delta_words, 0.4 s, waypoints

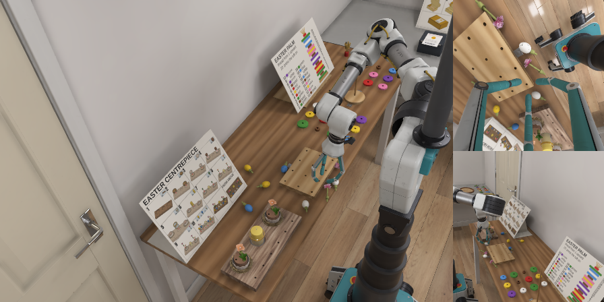R 244 1293 1112, -18 98 -2, -7 -4 -100, 37, tips 0 -25 199, 22 13 199, -21 12 200. Base. Camera 1388, -7 70 71, 100 10 0

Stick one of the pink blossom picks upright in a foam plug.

R right 31 down 67 away 19 tipaway 3 cw 6 tipleft 3 close 1t500500500i499500500m500500500 B500500500
